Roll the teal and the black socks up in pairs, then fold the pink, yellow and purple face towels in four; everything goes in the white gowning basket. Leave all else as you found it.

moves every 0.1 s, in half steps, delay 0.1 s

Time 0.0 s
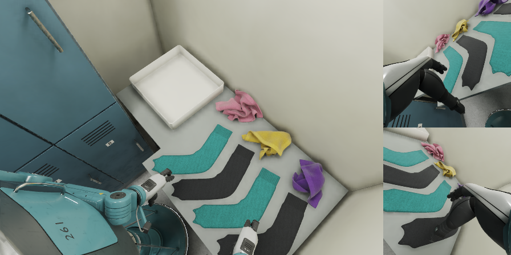C564 R527704244500600500556500583096t515488623i521606624m504606625e493635157 L459702282500600500444500417096t515512623i521394624m504394625e373656274

hold
Le505498519
Le511494549
L500500500e517488566
Le521484571
Le524480570
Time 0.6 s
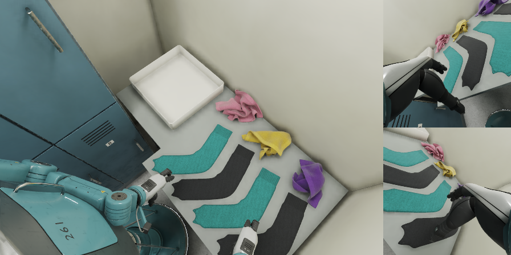C564 R527704244500600500556500583096t515488623i521606624m504606625e493635157 L459702282500600500444500417096t515512623i521394624m504394625e375655283

Le528476567
R501500503t500504501i500496501m500496500 L502500501t500496501i500504501m500504500e527476553
R507500510t500510501i500490501m500490500 L507500499500504500500t500490501i500510501m500510500e520484529
R513498519t500511501i500487501m500488500 L514500493499510502500t500489501i500513501m500512500
R519498530t500513500i500488500m500488500 L523500486497518501500t500487500i500512500m500512500
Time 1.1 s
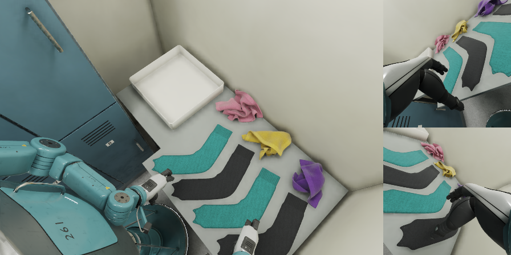C564 R528704245500600500556500583088t515495624i521597626m504599625e493635158 L460702282500600501442501418088t515505624i521403626m504401625e381650297

R526498540t500512500i500489500m500488500 L531500483498522499500t500488500i500511500m500512500
R531498549t500503500i500499500m500499500 L538500484500524500500t500497500i500501500m500501500
R534498552t500512500i500493500m500495500 L540500483500528500500t500488500i500507500m500505500
R535498555t500503500i500497500m500496500 L541500481500528500500t500497500i500503500m500504500
R538496554t500508500i500496500m500496500 L541500481500528500500t500493500i500504500m500504500
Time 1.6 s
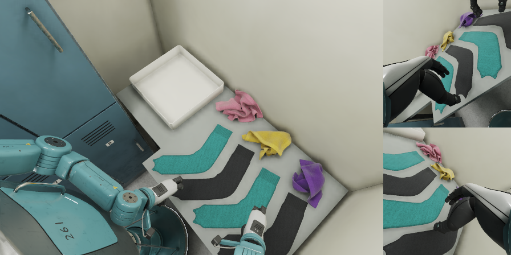C564 R536704257500600500556500583061t515510625i521585626m504588625e499639168 L469702277500600500426500433061t515490625i521415626m504412625e387648298

R535496555t500498500i500500499m500498500 L542500479500528500500t500502500i500500499m500502500
R535496555 L541500481501528498500e532484507
R503504499i500501500m500499500 L491500505500494500500i500499500e493502501
hold
R502500501500500500500
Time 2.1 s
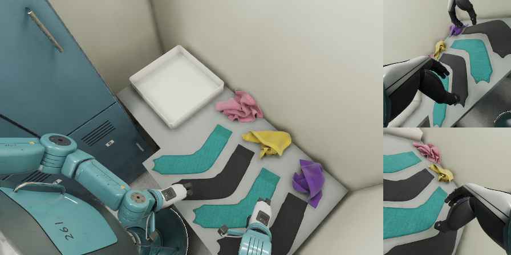C564 R540704262500600500556500583059t515510625i521584625m504584625e502640175 L474702275499600501419499442059t515490625i521416625m504415625e392646298

L504500502
hold
R500502500 L502502501
R500512500e500514500 L500512500e500514500
R500530500e497530501 L500530500e500532500
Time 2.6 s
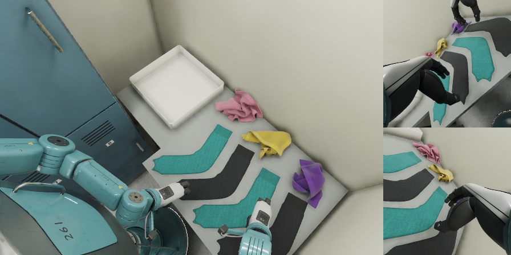C564 R540704262500600500556500583059t515510625i521584625m504584625e502640175 L474702275499600501419500441059t515490625i521416625m504416625e391646298

R500544500e497544501 L500544500e500544500
R500552500e497548503 L500552500e501546498
R500552500e497548503 L500552500e501546498
R500546500e497544501 L500546500e500544500
R500540500e500542500 L501540498e502542501
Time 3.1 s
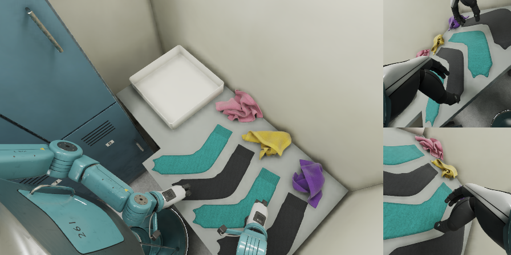C564 R540716262500600500556500583059t515510625i521584625m504584625e501651176 L474715275499600500419500441059t515490625i521416625m504416625e390657297

R500538500e500542500 L500538500e501542503
R500530500e501540498 L500530500e502542505
R500516500e502526496 Le502528505
Re503510499
L500500500
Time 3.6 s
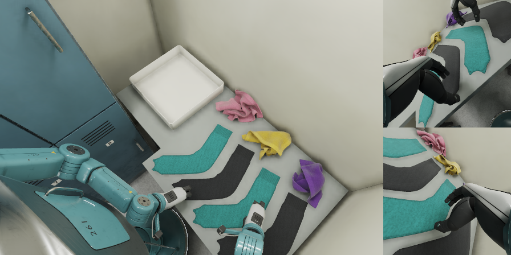C564 R540724262500600500556500583059t515510625i521584625m504584625e501661175 L474722275499600500419500441059t515490625i521416625m504416625e391667298

R500500500
hold
hold
R500500500 L500500500
Re503508497 L500498500e503510503
R500498500e507516494 Le504520506
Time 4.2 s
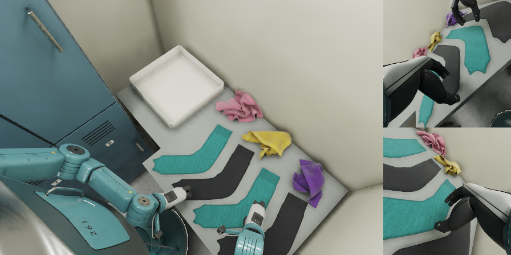C564 R540724262500600500556500583059t515510625i521584625m504584625e501661175 L474722275499600500419500441059t515490625i521416625m504416625e391668298

Re508522492 Le505528509
Re510524491 Le505532509
Re512526492 Le507534510
R504502500
hold
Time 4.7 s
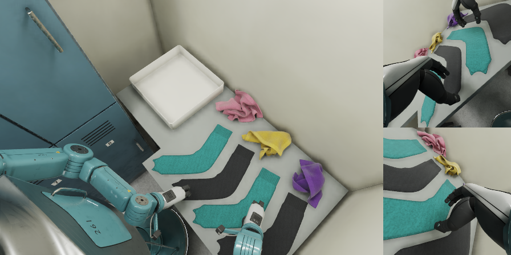C564 R539723262500600500556500583059t515510625i521584625m504584625e502665174 L473718275500600501419501441059t515490625i521416625m504416625e392672301

hold
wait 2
R504502500
Re492506503
Re485512504
hold
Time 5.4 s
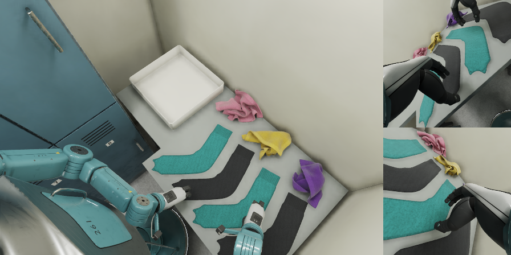C564 R539723262500600500556500583059t515510625i521584625m504584625e502665174 L473721275499600500419500441059t515490625i521416625m504416625e391672300

Re489508504
hold
hold
hold
hold
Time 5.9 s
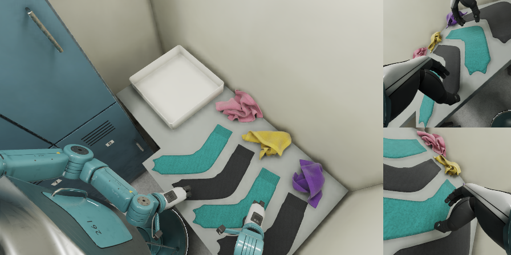C564 R539724262500600500556500583059t515510625i521584625m504584625e499667175 L474722275499600500419500441059t515490625i521416625m504416625e391672300

Re482514507
Re457530518
Re444538528
Re442536533
Re444534539
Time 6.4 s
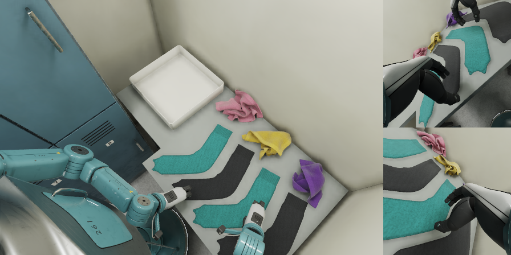C564 R539724262500600500556500583059t515510625i521584625m504584625e492672178 L474722275499600500419500441059t515490625i521416625m504416625e391672300

Re444530543
Re447526547
hold
Re487506514
hold
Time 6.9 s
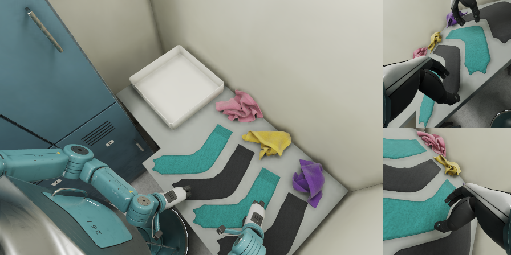C564 R539724262500600500556500583059t515510625i521584625m504584625e479679188 L473722275499600500419500441059t515490625i521416625m504416625e391672300

hold
hold
R503496508 L505498498500504500500
R511492516 L511492494500508500500
R519486526 L520486489500514500500
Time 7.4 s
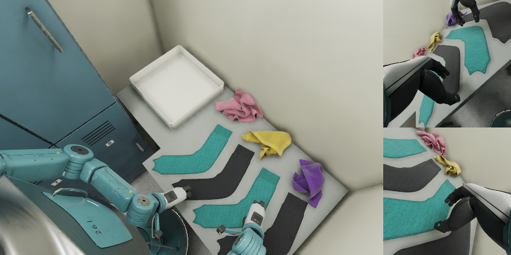C564 R540723263500600500556500583059t515510625i521584625m504584625e479679189 L474721275499600501419500442059t515490625i521416625m504416625e392672300

R525480537 L528482486500518500500
R530474546 L535478485500522500500
R533472549 L538476484498526499500
R535470550 L539474480498528499500
R534470552 L539474480500526500500
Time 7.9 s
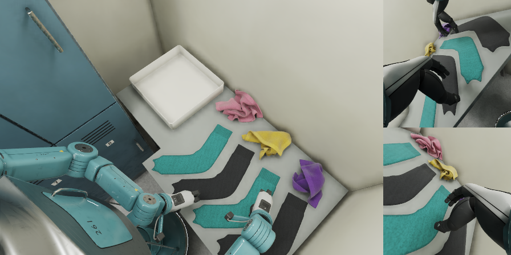C564 R546718273500600500556501583059t515510625i521584625m504584625e487679199 L481716271499600500410500457059t515490625i521416625m504416625e398669301

R534470552 L539472480500526500500
R536470553 L539474482498528499500e535474509
R536470553 L540474483499528497500e535472509
R534472552 L540474483501526498500
R530474546 L536476483500524500500
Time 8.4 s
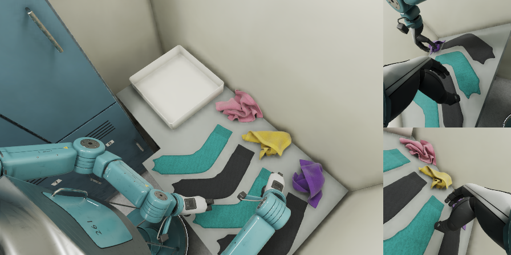C564 R556710287500600499556501583059t515510625i521584625m504584625e498674213 L492710266500600500402500481059t515490625i521416625m504416625e407663302

R526476540 L531480485498520499500
R519482530 L522484490498516499500
R513488521 L515488491500510500500
R507496510
R503498503 L503500499500502500500
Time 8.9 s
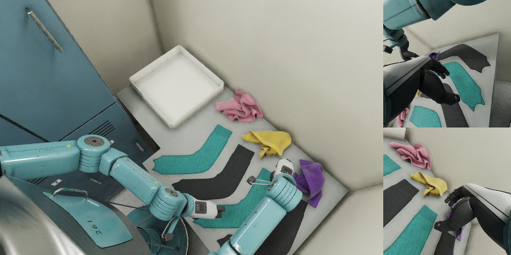C564 R562705296500600499556501583059t515510625i521584625m504584625e504669222 L499705262500600500400500498059t515490625i521416625m504416625e413658302

R500500500
hold
R500502500
R500510500e500510500 L500508500e501508503
R500524500e504524495 L500524500e501524503
